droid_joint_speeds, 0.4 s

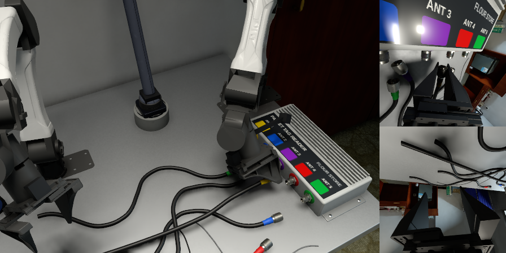R joints -15 -26 128 46 69 -38, 318 -332 127, 58 22 -79, -46 88 -9, 75. L joints 43 5 127 27 118 -50, 362 165 45, 55 13 -82, 83 0 56, 19. Camera 742 -267 747, -63 33 -70, 46 89 0

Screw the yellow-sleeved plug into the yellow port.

[0.00, 0.00, 0.00, 0.00, 0.00, 0.00, 0.00, 0.48, -0.29, 0.19, 0.55, 0.05, 0.56, 0.88]
